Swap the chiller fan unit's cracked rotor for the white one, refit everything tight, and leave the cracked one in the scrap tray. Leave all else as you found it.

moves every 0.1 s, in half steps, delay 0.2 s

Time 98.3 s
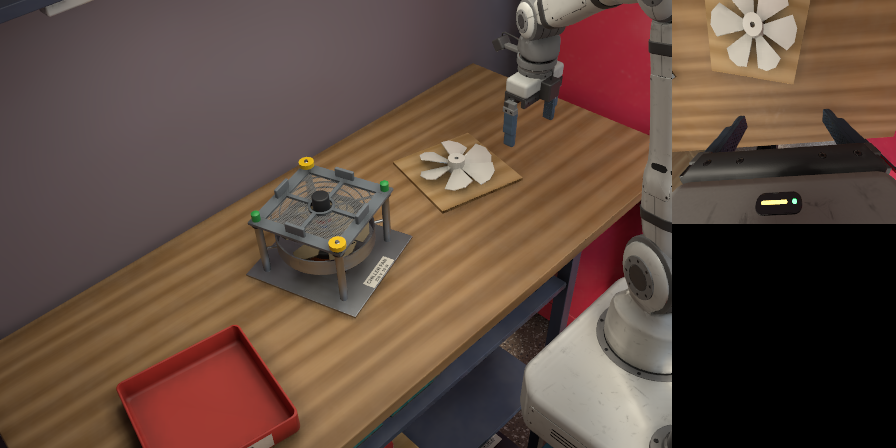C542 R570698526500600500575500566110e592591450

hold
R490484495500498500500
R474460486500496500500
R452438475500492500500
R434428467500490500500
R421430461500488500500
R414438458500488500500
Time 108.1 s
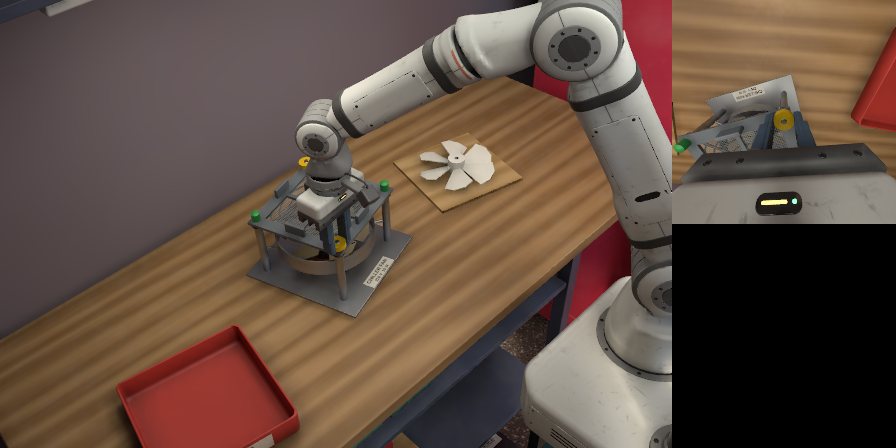C542 R478701457500600500446500416027e556598434

R499500498500500500500
R499500498500500500511
hold
hold
hold
hold
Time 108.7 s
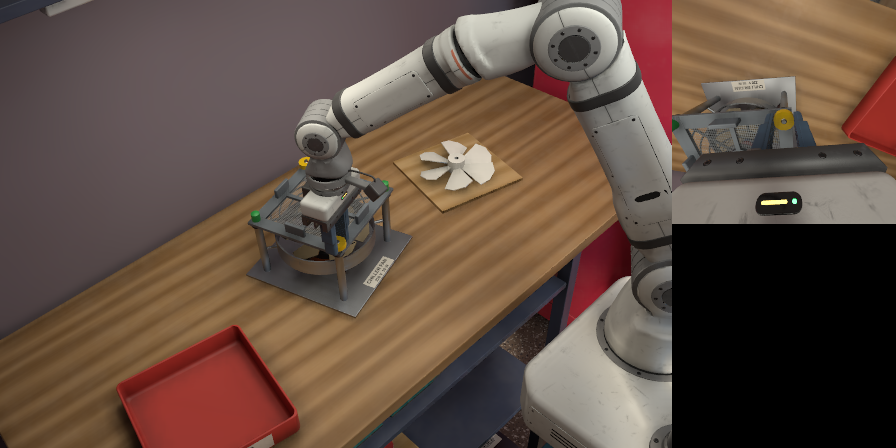C542 R478701457500600500451500413031e556598434

hold
R500500500500508500500
R500500500500546500500
R501500502500588500500
R500500500500610500500
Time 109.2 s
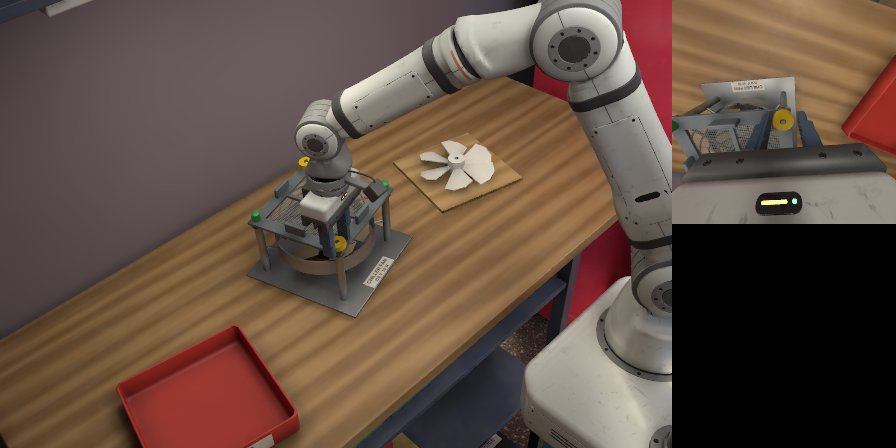C542 R478701457500600500446500416038e556598434

R502500499500616500500
R502498499500616500500
R500498500500616500500
R500500500500614500500
R500500500500614500500
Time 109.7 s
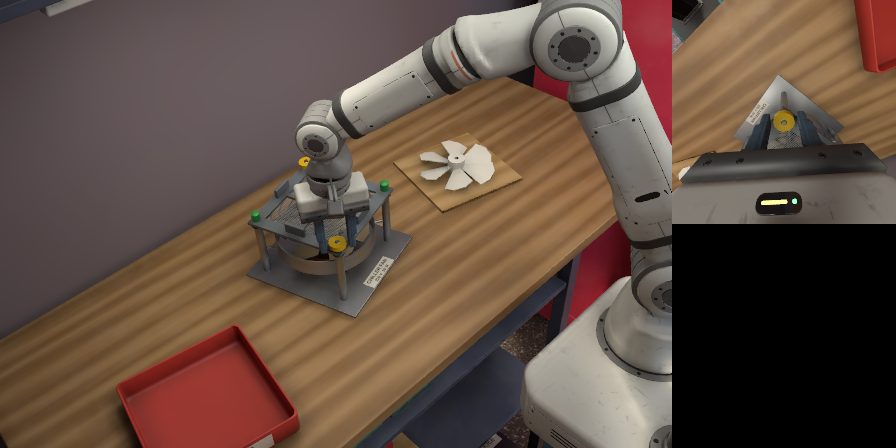C542 R478701457500600500400500510038e556598434

R500500500500616500500
R500500500500616500500
R500500500500616500500
R500500500500614500500
R500498500500614500500
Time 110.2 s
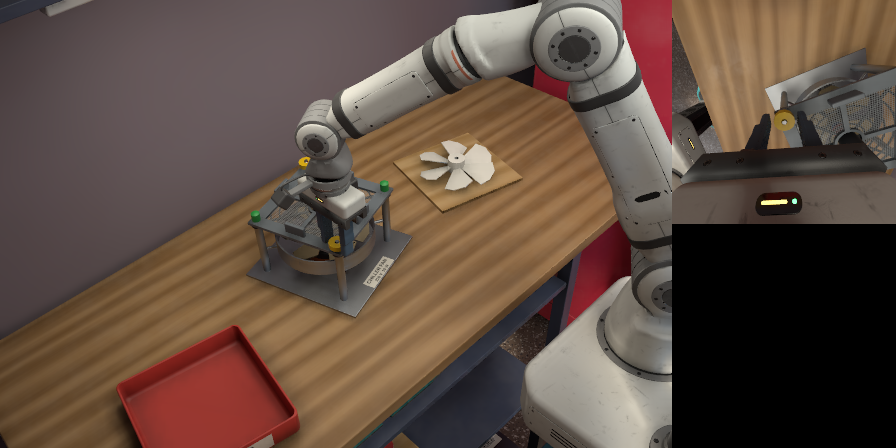C542 R478701457500600500458500591038e556598434

R500500500498616501500
R500500500498616501500
R502500499500616500500
R500498500500614500500
R500498500500614500500
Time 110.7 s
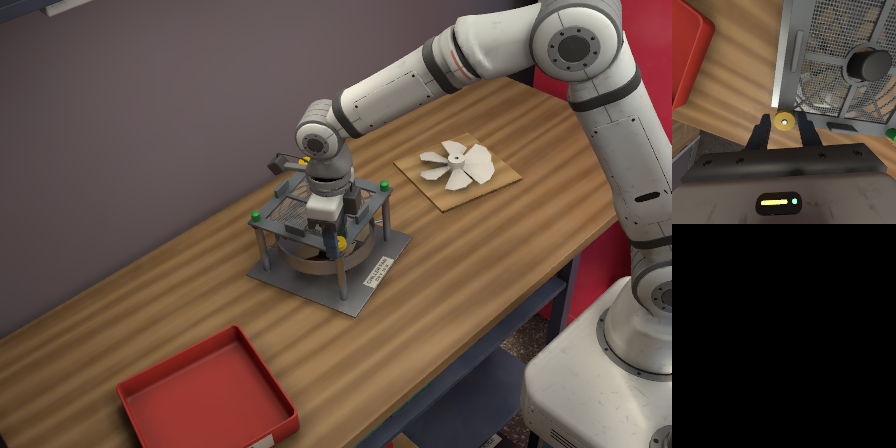C542 R478701457500600500548500588038e556598434

R500500500500616500500
R500500500500616500500
R500500500500616500500
R500500500500608500500
R500500500500568500500
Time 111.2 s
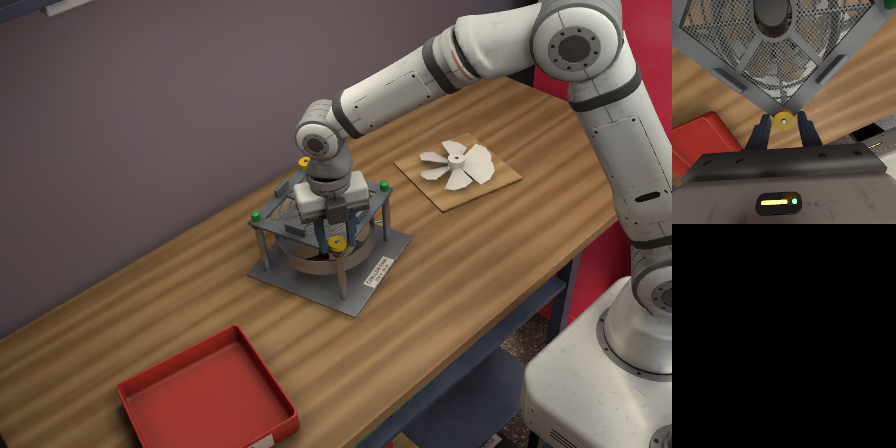C542 R478701457500600500600500493038e556598434

R500500500500526500500
hold
R500500500500500500483
hold
hold
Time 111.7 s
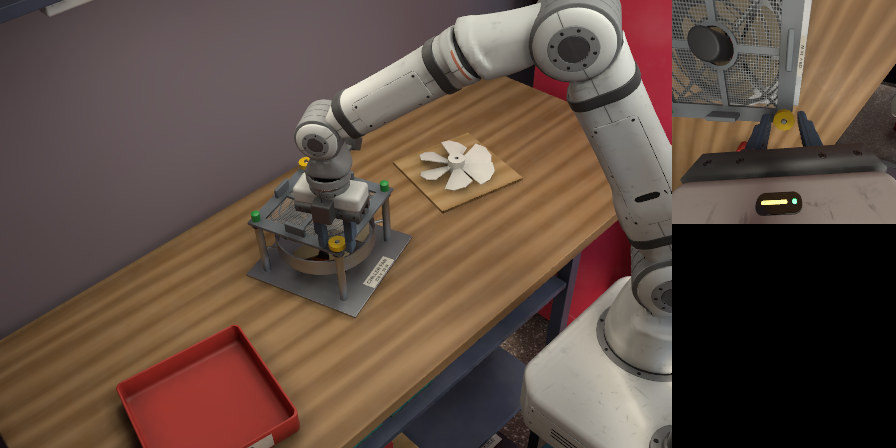C542 R478701457500600500593500463038e556598434

hold
hold
hold
R500498500500492500500
R500498500500454500490
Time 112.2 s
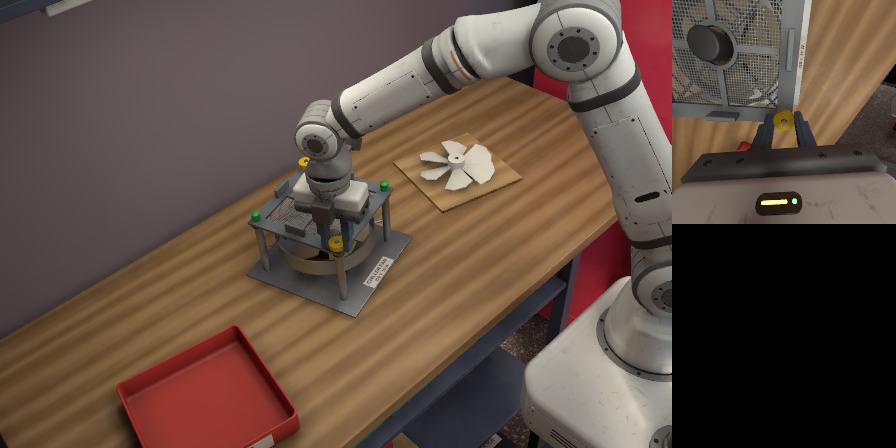C542 R478701457500600500593500463028e556598434

R500498500500412500500
R500498500500390500500
R500498500500386500500
R500498500500384500500
R500498500500384500500
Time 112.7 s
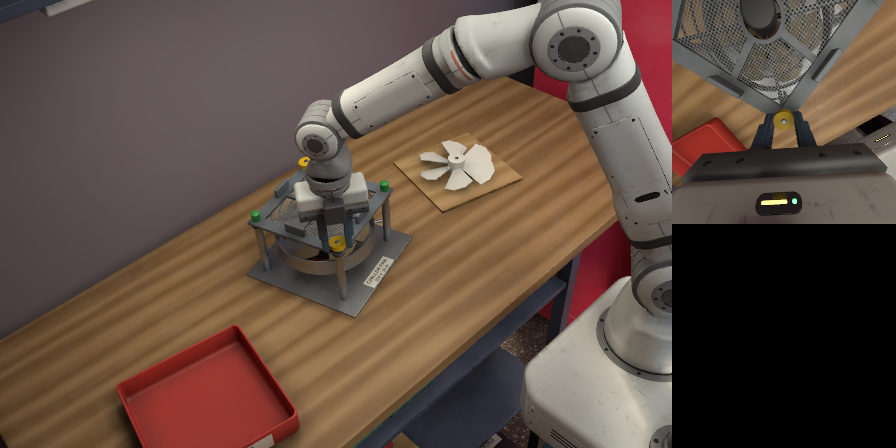C542 R478701457500600500594500534028e556598434

R500498500500384500500
R500498500500386500500
R499498498500386500500
R499498498500384500500
R499498498500384500500
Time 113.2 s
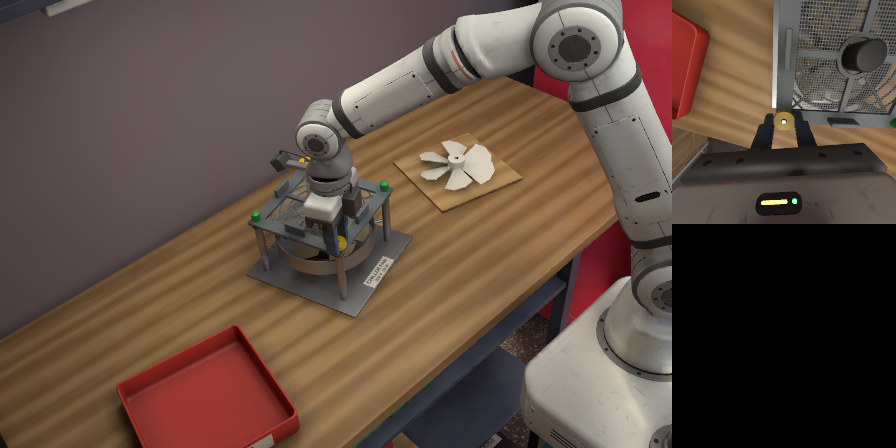C542 R478701457500600500518500598028e556598434

R499498498500384500500
R499498498500384500500
R499498498500384500500
R499498498500384500500
R499498498500386500500
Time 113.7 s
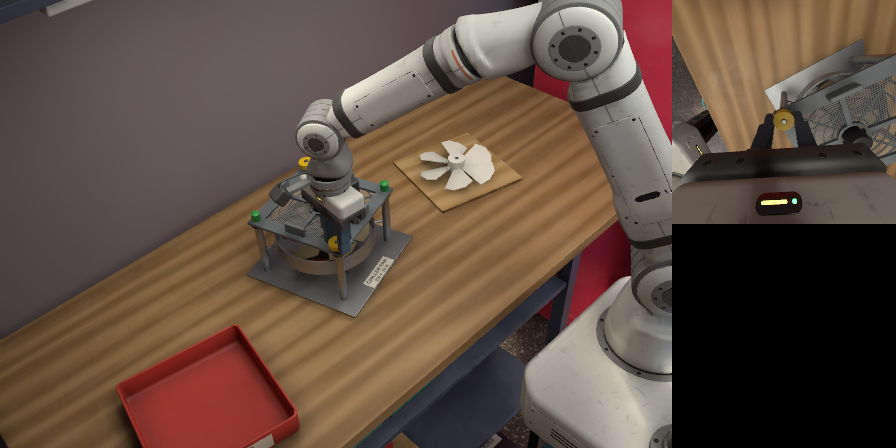C542 R478701457500600500424500565028e556598434

R499498498500386500500
R499498498500384500500
R499498498502384499500
R501498497502384499500
R501498497500384500500
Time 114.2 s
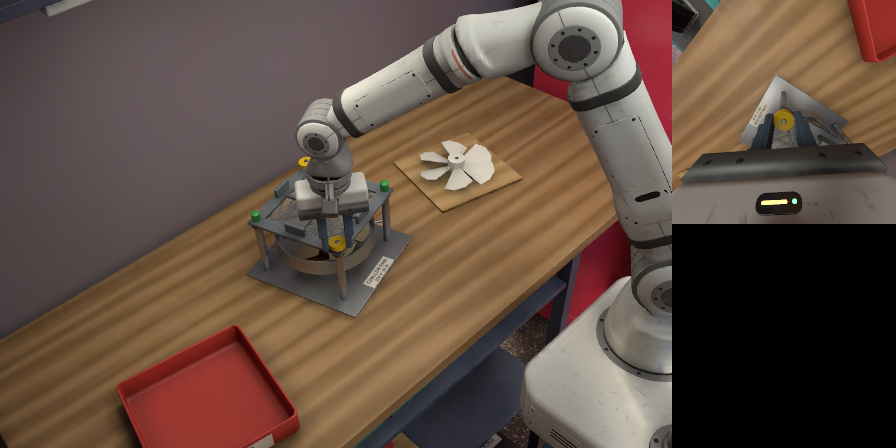C542 R478701457500600500405500468028e556598435

R501498497500392500500
R501498497500430500500
hold
hold
hold
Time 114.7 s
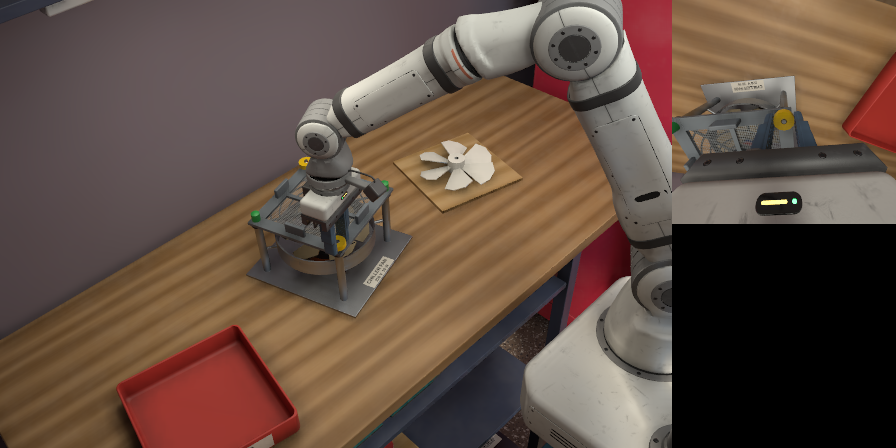C542 R478701457500600500450500413028e556597434

R501498497500500500510
hold
hold
hold
R501502502500526500500
R500500500500570500500
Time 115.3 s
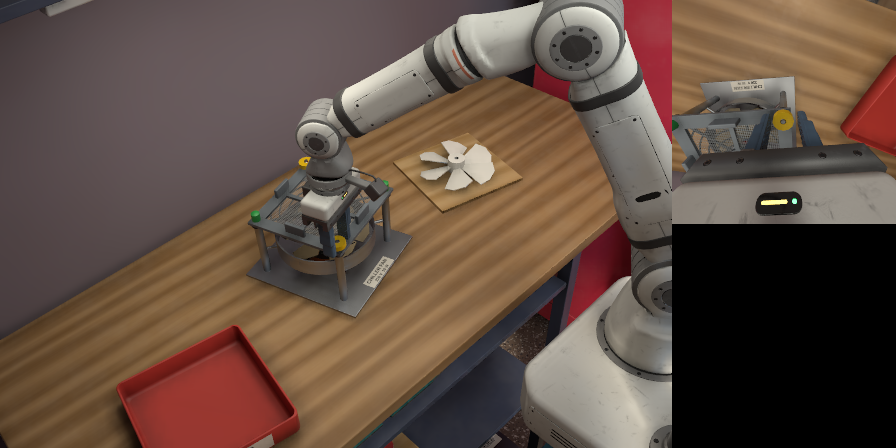C542 R478700457499600500451500413038e557597434

R500500500499602498500
R500500500499614498500
R500500500500616500500
R500498500500616500500
R502498499500614500500
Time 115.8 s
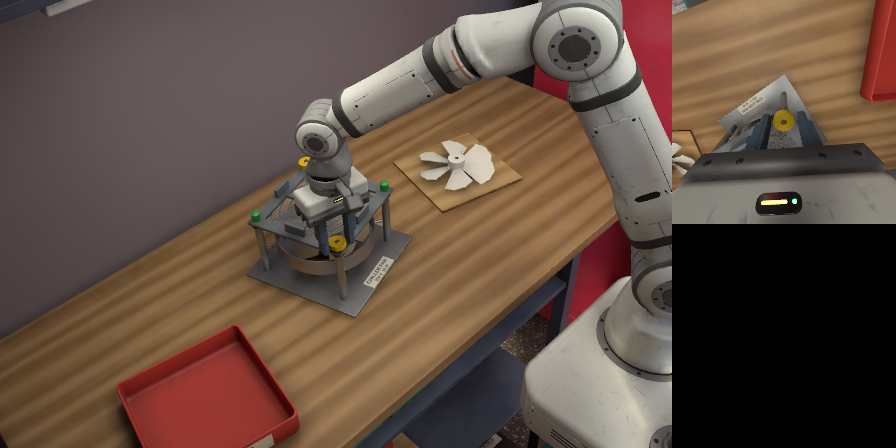C542 R478701457500600500405500469038e556598434

R500500500500614500500
R500500500500616500500
R500500500500616500500
R500500500500616500500
R500500500500614500500
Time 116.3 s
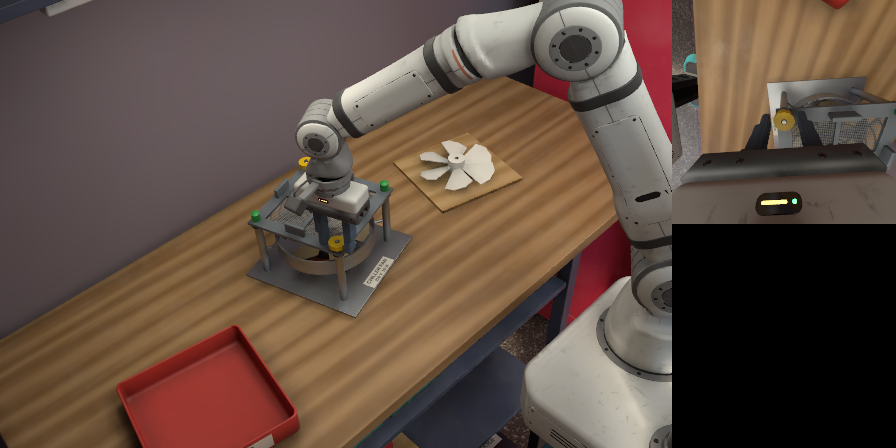C542 R478700457500600500432500573038e556597434

R500500500498614501500
R500500500498616501500
R500500500500616500500
R502498499500616500500
R502498499500616500500
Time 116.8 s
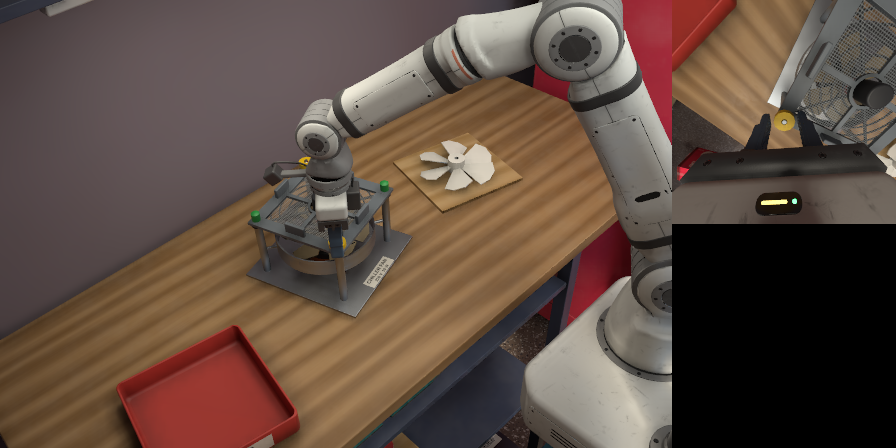C542 R478701457500600500528500596038e556598434

R500500500498614501500
R500500500498614501500
R500500500500616500500
R500498500500616500500
R500500500500614500500
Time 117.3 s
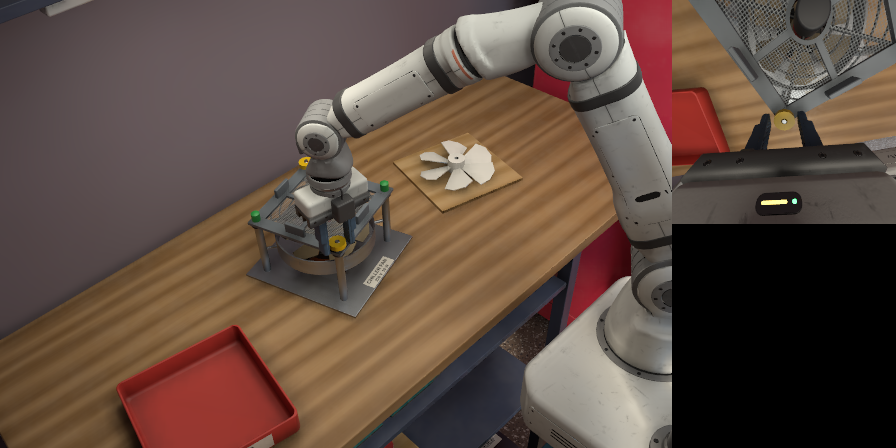C542 R478700457500600500594500534038e556597434

R500500500500590500500
R500500500500546500500
R500500500500514500500
R500500500
R500500500500500500483
